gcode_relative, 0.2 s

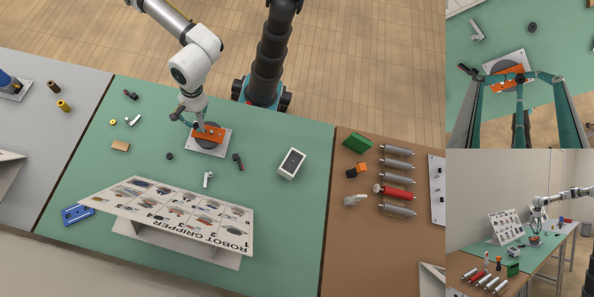R 549 -174 97, 0 -1 -100, -75 -66 0, 18, tips 0 -15 199, 14 8 200, -13 8 199. Base. Camera 924 12 875, -38 -9 -92, -29 96 2

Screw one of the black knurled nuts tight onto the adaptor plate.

G91 G1 X-0.2 Y-0.2 Z-0.6 A0.0 B0.0 C0.0 S3.4
M100 (middle) 0.7 1.3 0.0
